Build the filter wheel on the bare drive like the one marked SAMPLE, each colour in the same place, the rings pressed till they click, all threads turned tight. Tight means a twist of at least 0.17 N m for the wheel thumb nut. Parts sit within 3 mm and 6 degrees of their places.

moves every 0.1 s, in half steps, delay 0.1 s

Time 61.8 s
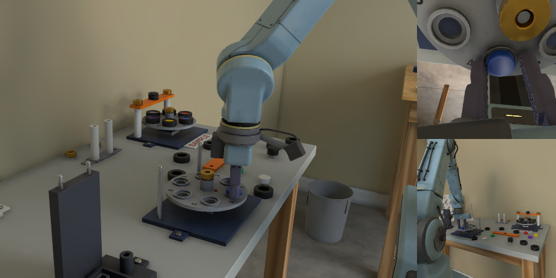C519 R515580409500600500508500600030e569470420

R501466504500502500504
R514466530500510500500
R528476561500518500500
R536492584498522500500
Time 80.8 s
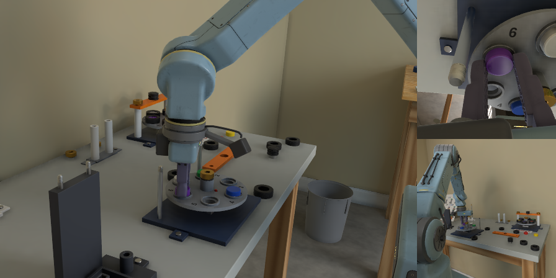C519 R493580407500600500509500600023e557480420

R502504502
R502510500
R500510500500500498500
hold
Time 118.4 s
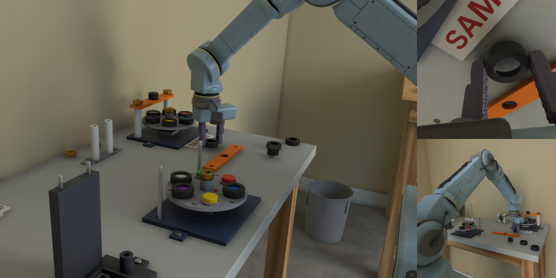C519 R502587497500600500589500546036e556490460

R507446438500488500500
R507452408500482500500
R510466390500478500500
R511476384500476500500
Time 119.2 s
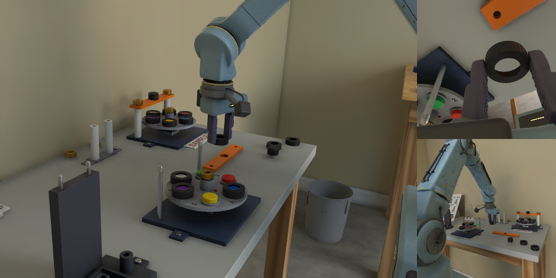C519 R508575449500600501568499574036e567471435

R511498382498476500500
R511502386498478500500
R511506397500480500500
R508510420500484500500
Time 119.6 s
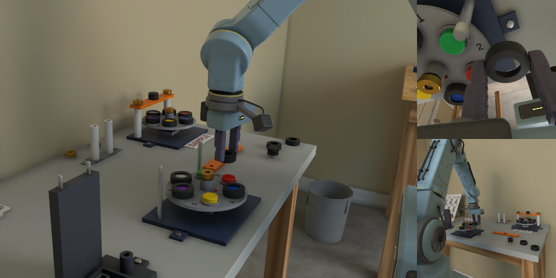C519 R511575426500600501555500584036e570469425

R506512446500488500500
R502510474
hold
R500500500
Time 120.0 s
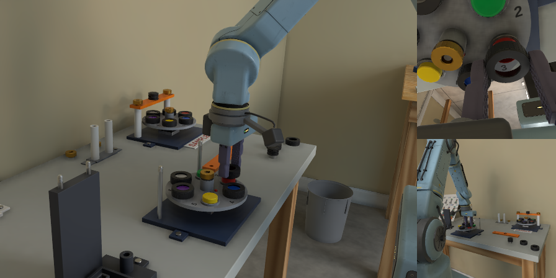C519 R511577421500600501552499586036e569469422

hold
R500502500
R500508502
R500518502
R500520502
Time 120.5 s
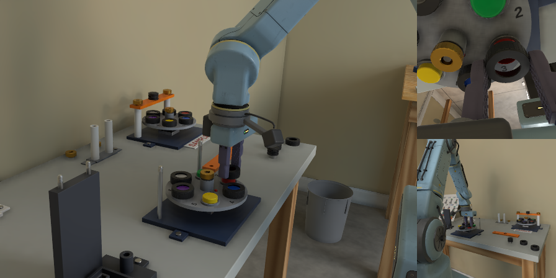C519 R511579421500600500552500586036e568470422

R500518500
hold
hold
R500504500
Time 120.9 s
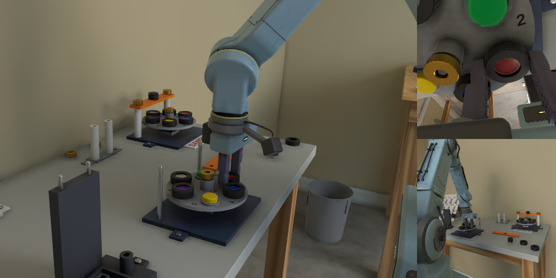C519 R511581421500600501552499586036e567471421

hold
R500504500498500500510
R498504500498500500506
R498502498
hold
R500494498
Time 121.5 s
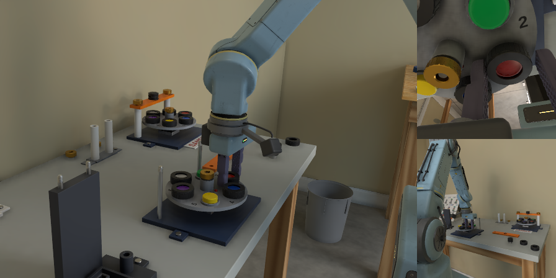C519 R511581421500600500552500586042e567471422

R498480500
R501466506500500500505
R515468537500508500500
R528476569500516500500
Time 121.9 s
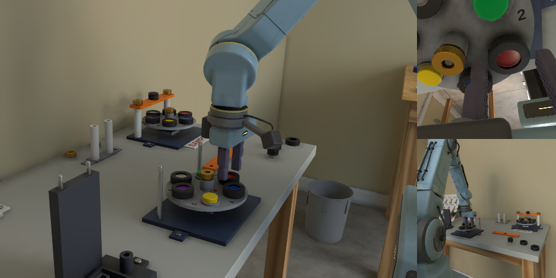C519 R512575424500600500554500584048e571468423

R537488592500522500500
R542496603500526500500
R545502610500526500500
R545506610502526500500
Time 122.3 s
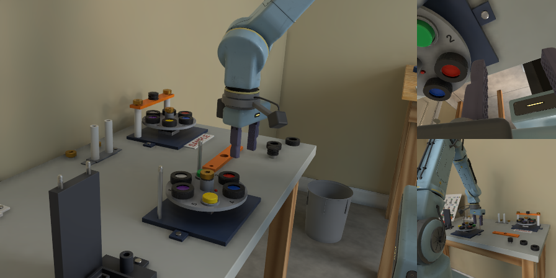C519 R521574446500600500568500573047e576465433

R545508608502526500500
R545510608500526500500
R544512612500526500500
R543516607500526500500
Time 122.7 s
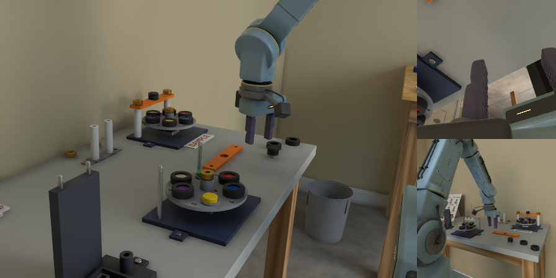C519 R529576467500600500580500560047e578465443

R545518608500526500500
R545520608500526498500
R540526599500524498500
R536530586500520500500
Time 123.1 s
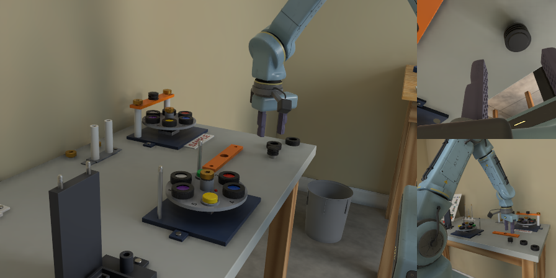C519 R539581493500600500591500541047e577469456

R525530562502514500500
R517528539502510500500
R506518515
R501506504
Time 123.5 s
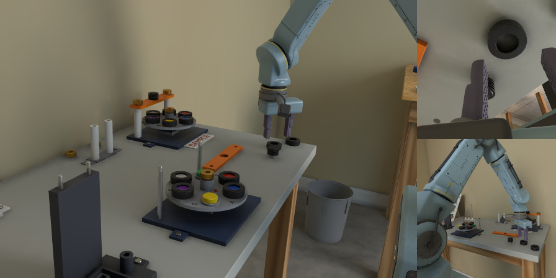C519 R543587503500600500594500533047e576473463

hold
hold
R498516502
R494532501
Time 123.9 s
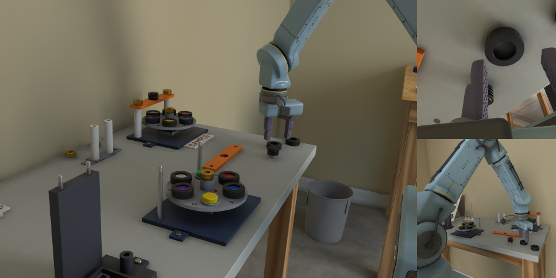C519 R543588503500600500594500534047e575474463

R494528501
R498512502500500500484
R502504500
R504502501
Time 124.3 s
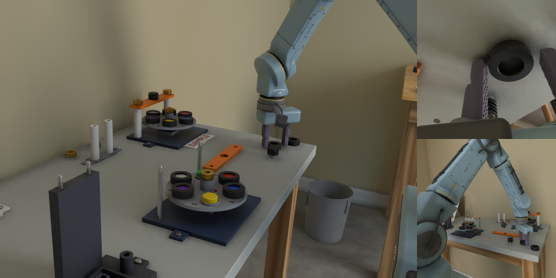C519 R542592503500600500594500533037e573476465

hold
hold
hold
R500500500500500500490
hold
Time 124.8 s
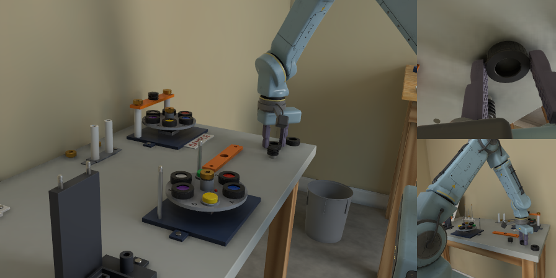C519 R542592503500600500594500533037e573476465

hold
R500482500
R497464495
R488452472500492500500
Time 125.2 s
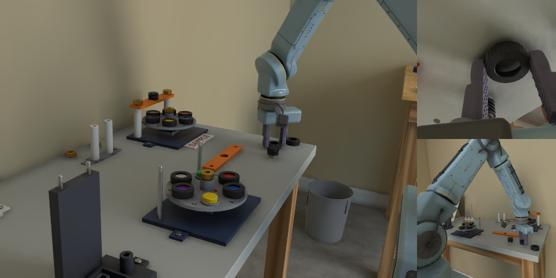C519 R542588503500600500594500533036e575474463

R476448442500484500500
R466454416500478500500
R460464399500474500500
R457472393500472500500
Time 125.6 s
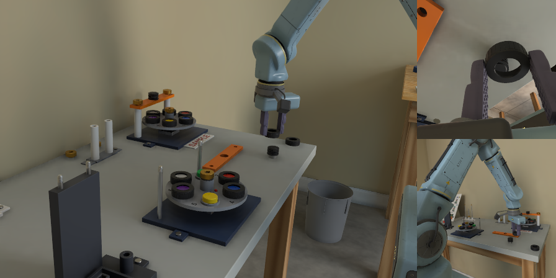C519 R537579489500600500589500546036e578467451

R456474388498472500500
R455480392498472500500
R455482392500472500500
R455484390500472500500
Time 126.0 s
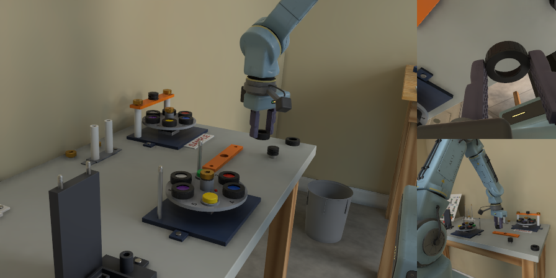C519 R526573462500600500575500566036e579464439

R454486388500470500500
R455488392500472500500
R456490388500472500500
R456492388498470500500
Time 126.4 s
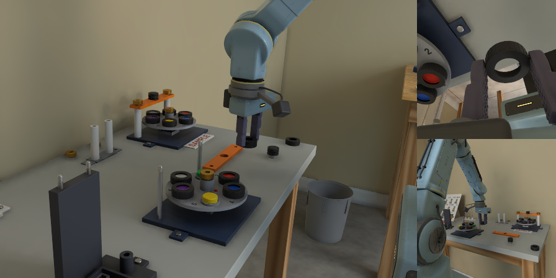C519 R518570440500600501561499579036e576464429

R456494388498470500500
R455496390500472500500
R457498393500472502500
R458506399500474502500
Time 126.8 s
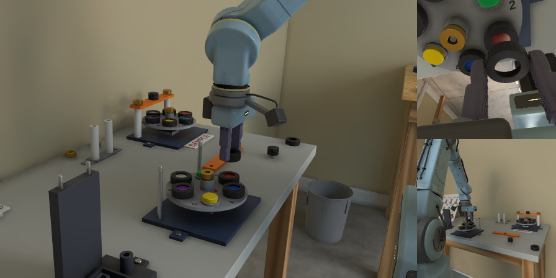C519 R509569415500600500542500591036e571468419

R466518416500478500500
R481534453
R494542485498496500500
R500528502
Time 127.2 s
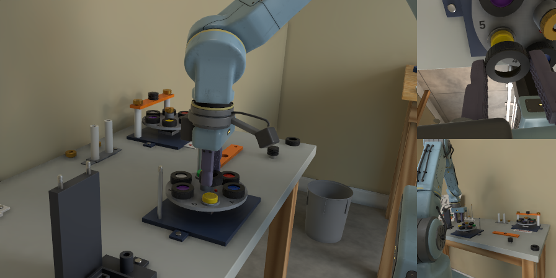C519 R503575400500600500530500595036e565473414

R502508502
hold
hold
R502510502
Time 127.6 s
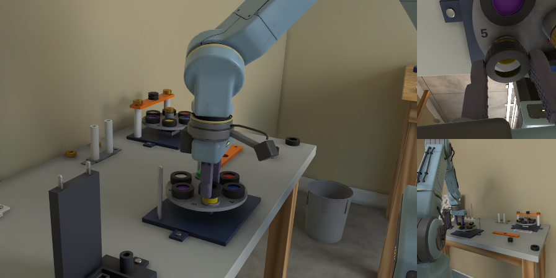C519 R503577401500600500529500596036e564474414

R504518501
R502520500
R500516500
R500510500
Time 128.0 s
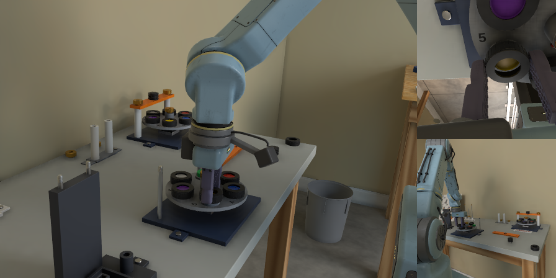C519 R504580401500600500529500596036e563475414

hold
hold
R500504498500500500510
R500504498500500500506
R498502498
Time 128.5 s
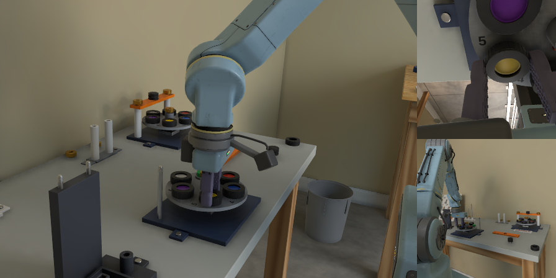C519 R504581401500600500529500596040e562475414

R498494498
R500480498
R502462500500500500504
R504436511500502500500
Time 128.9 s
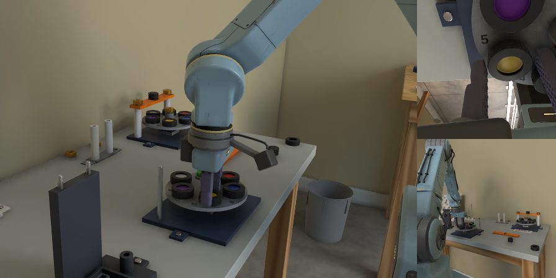C519 R504578400500600500529500596043e565473414

R512422526500506500500
R525422552500512500500
R537432576500518500500
R545450593500522500500
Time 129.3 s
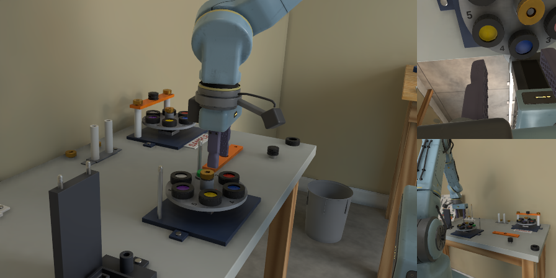C519 R507562409500600500536500593047e576464420

R550468600500524500500
R553482607500524500500
R553492607500524500500
R551500605500524498500
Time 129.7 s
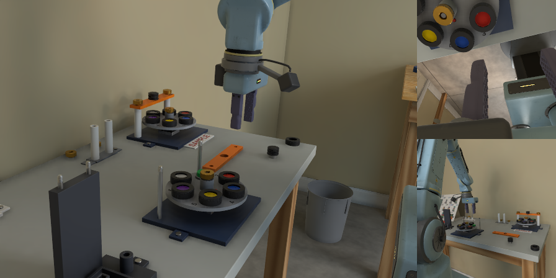C519 R520555434499600500554501584047e587459428

R551506607500524498500
R553512607500526500500
R553514607500526500500
R551518605502524500500
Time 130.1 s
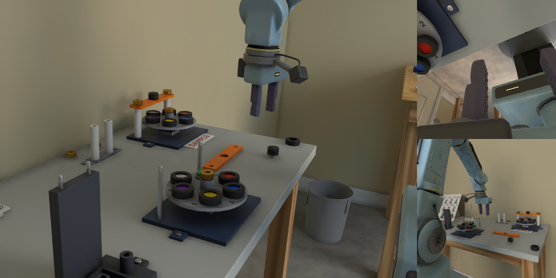C519 R529557455500600499568501574047e591457435

R551524605502524500500
R552528603500524498500
R552530603500524498500
R550534600500522500500
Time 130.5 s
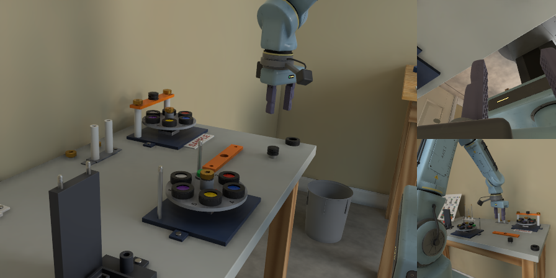C519 R540563478500600500580500560047e590459444

R550540600500522500500
R547546596502522500500e474526553
R547552594502522500500
R542558583500520500500
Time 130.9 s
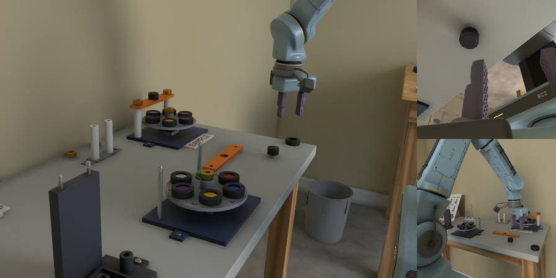C519 R551572500500600500589500545047e585465456

R534560570500516500500
R522556544502510500500
R513546522502506500500
R505524509
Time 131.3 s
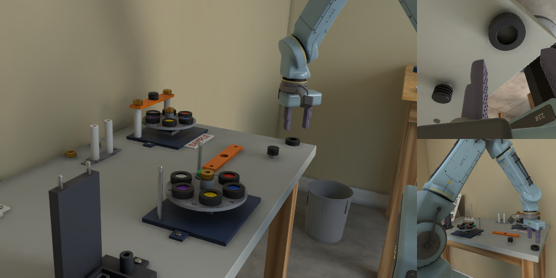C519 R557585513500600500593500536047e582472468

R500508502
hold
hold
R496508501
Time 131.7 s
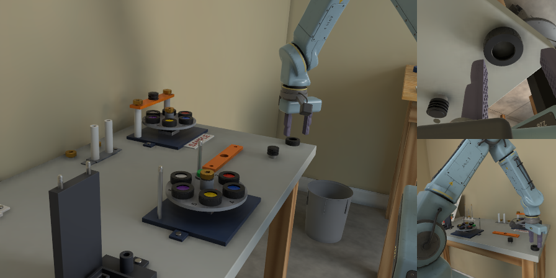C519 R557587513500600500593500535047e581472468

R494518501
R494522501
R498518502
R500514500
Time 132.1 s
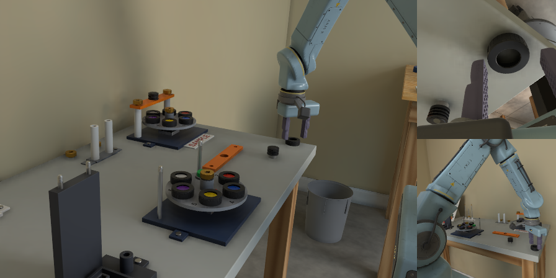C519 R556591514500600500593500536047e579475470

R500510500500502500484
R502504500
hold
R502500500
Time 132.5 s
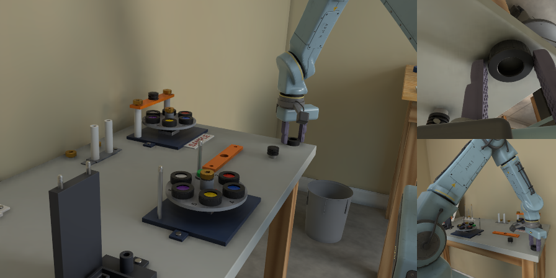C519 R556592514500600500594500535037e579475471

hold
hold
R502482500500500500490
R499464496500498500500
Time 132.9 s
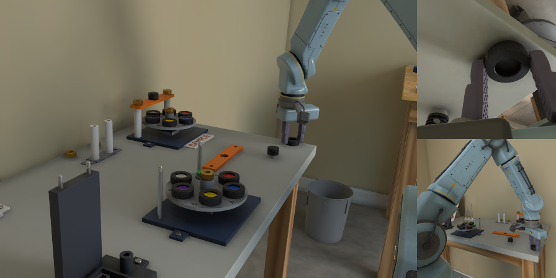C519 R556591514500600500594500535037e579475470

R483448475500492500500
R465442450500486500500
R450444424500478500500
R442454411498474498500
